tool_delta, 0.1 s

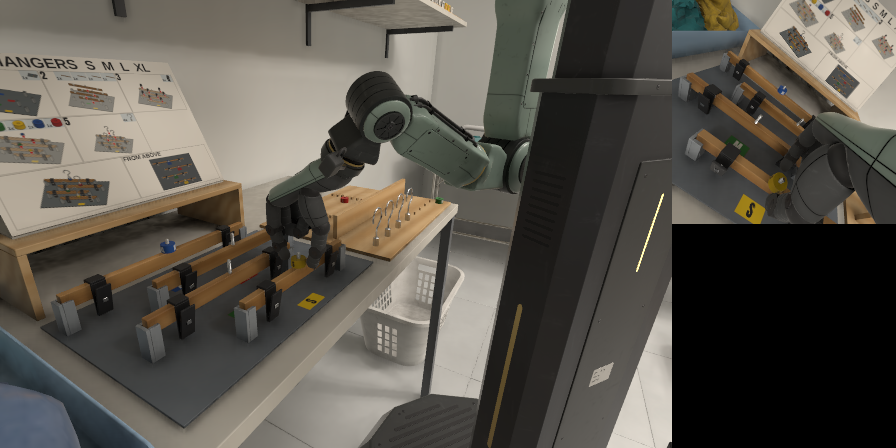R -57 260 544, 2 100 1, -85 1 52, 20, tips 20 29 149, 20 84 150, 8 52 88, -13 48 79. Base. Camera 346, 1 36 93, 100 -2 0

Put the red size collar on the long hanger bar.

R497502489500500500499t500500500i500499500m500500502r500500500 B500500500
